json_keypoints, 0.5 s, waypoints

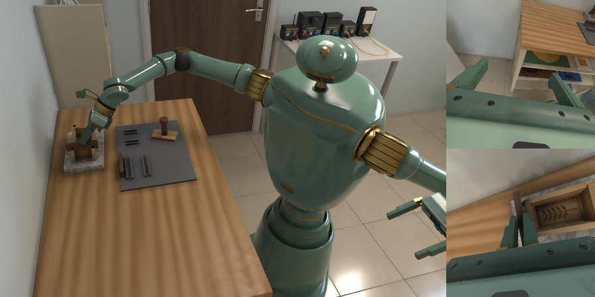R 660 -513 972, 61 -15 -78, -44 -88 -18, 11. L 254 410 1062, 76 -44 -48, -51 -86 -2, 110. Base. Camera 978 507 1728, -55 -57 -62, -75 66 6
{"right": {"points": [587.1, -495.8, 1066.2, 666.7, -499.7, 975.2, 653.2, -526.8, 969.8]}, "left": {"points": [163.3, 462.9, 1119.9, 221.0, 354.0, 1061.3, 287.6, 465.6, 1063.7]}, "base": [0.0, 0.0, 0.000]}

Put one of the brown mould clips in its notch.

{"right": {"points": [590.4, -496.7, 1063.4, 668.3, -505.5, 972.0, 659.4, -523.5, 968.4]}, "left": {"points": [163.0, 463.1, 1119.9, 220.7, 354.2, 1061.3, 287.4, 465.7, 1063.7]}, "base": [-0.1, 0.1, 0.000]}
